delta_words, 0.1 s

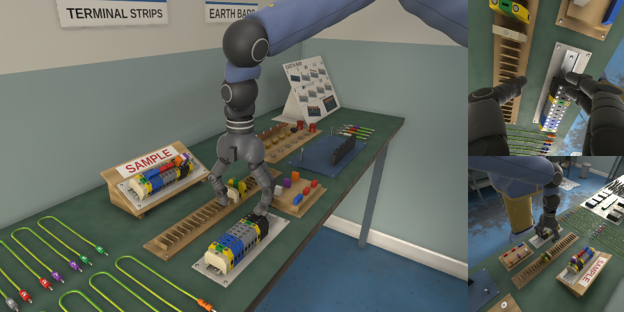R 21 412 647, 3 100 -3, 91 -4 -42, 72, tips 0 -47 177, 15 46 178, -15 48 174. Camera 473, 0 41 91, 100 -1 0

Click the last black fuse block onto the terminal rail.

R down 14 tipaway 2 tipleft 2 close 1t500499500i500500500m500497506
